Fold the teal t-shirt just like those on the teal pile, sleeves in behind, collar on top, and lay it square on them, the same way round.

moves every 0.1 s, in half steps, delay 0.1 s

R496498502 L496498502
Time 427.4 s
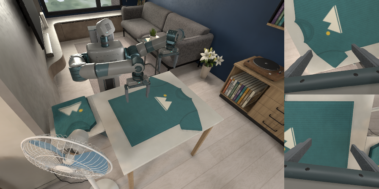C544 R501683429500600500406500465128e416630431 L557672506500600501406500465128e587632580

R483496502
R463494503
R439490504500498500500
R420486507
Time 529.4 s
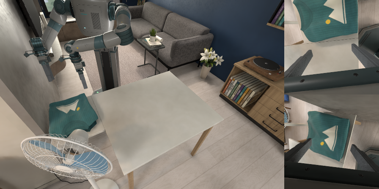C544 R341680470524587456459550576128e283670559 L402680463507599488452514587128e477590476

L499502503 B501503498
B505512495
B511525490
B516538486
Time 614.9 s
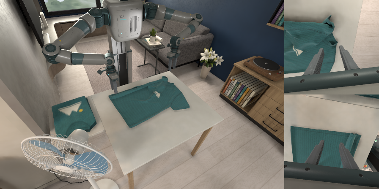C544 R456702467506599491450511586049e368620464 L580702549504600492575502566050e630613618

R523482470 L513484482500456504500e501490484
R520484469503498501500 L513484482502456504500e502496486
R519484470503498501500 L513484482502454504500
R520484469503498501500 L513484482502454504500
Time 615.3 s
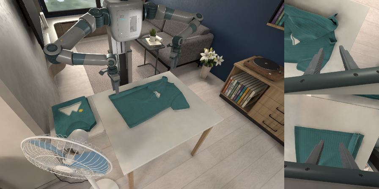C544 R459700462504600492449509585049e372619462 L583700546504600494557503582050e630611616

R521484471 L512486480500454504500
R521486471503498501500 L512486480499456503500
R521486471 L512486480499456503500
R520486469504498503500 L512486480501456502500
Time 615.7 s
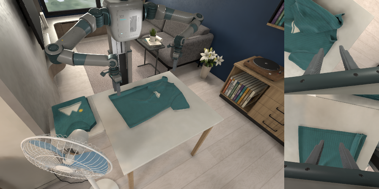C544 R463697457504600494448507585049e375618460 L585697543503600495535504594050e630611615

R520486469 L512486480502454504500
R520488469 L512488480502454504500
R519488470501500502500 L514488479501454502500
R521488471501498502500 L512488480501454502500
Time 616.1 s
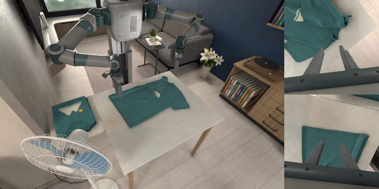C544 R466696452503600496447505585049e379617458 L587696539502600497510503599050e630611612

R520488469503498501500e531490486 L514488479501454502500
R521490471503498501500 L512490480501454502500
R520490469503498501500 L514492479501456502500
R520492469 L513492478501454502500
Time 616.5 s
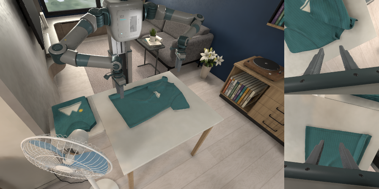C544 R470694447502600497446503584049e384616456 L590694536502600498485502599050e630611610

R520492469501498502500 L513492478501454502500e501494479
R519492470 L511492478501454502500e501494479
R519494470503498501500 L513492478501454502500e500500482
R519494470 L513494478501454502500e499502480
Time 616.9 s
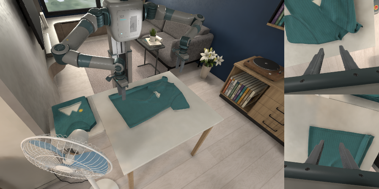C544 R473693442501600498445502584049e388615455 L592693532501600499460502592050e630611607

R520496469503498501500 L513496478501454502500
R519496472 L512496480501456502500
R514496479 L509496487501468502500
hold
